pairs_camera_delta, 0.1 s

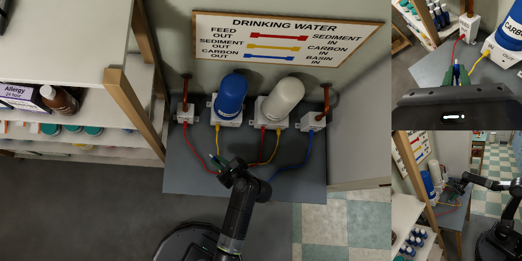R 79 114 1177, -56 -37 74, 69 -70 17, 14. Base. Camera 1295, 0 -23 -97

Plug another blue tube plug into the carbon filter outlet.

position x=+15 y=-22 z=+0 rotation rx=-0.1 ry=+2.4 rz=+8.7 grip=-14 | base forward=+0 left=+0 turn_left=+0.0
